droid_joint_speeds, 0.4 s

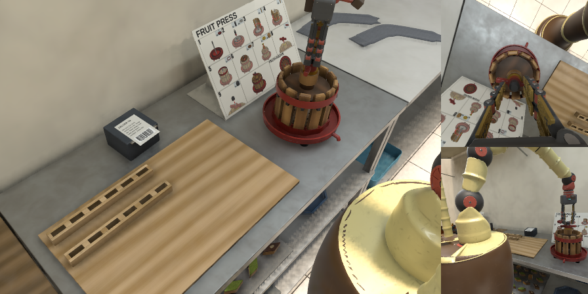R joints 28 20 29 81 0 49 -64, 577 -291 261, 0 0 -100, -59 81 0, 44. Torso joints 343. Base. Camera -13 509 884, 54 -43 -72, -61 -79 1

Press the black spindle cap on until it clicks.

[0.00, -0.03, -0.03, 0.00, 0.00, 0.07, 0.00, 0.47, 0.000, 0.000, 0.000, 0.000]
